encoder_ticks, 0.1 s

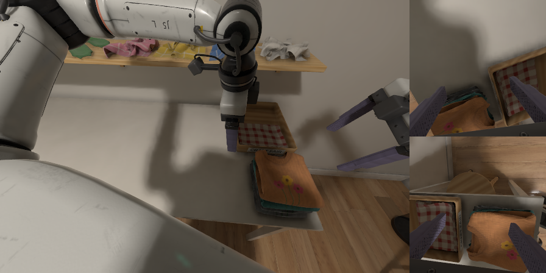R joints 113 50 -103 101 -75 80 -52, 495 -214 980, 14 15 -98, -97 -18 -17, 114. L joints 113 30 -98 110 -80 79 -1, 436 64 980, 19 -9 -98, 97 18 17, 114. Torso joints 314. Base. Head 24 49. Camera 141 31 1279, 60 26 -76, 41 -91 0
3329,2619,881,3193,1189,2963,1457,114,3332,2385,932,3297,1140,2952,2040,114,314,0,0,2048,2321,2609

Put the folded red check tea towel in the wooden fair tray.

3364,2664,865,3246,1197,2986,1486,122,3346,2422,943,3349,1165,2973,2037,122,314,0,0,2048,2320,2609
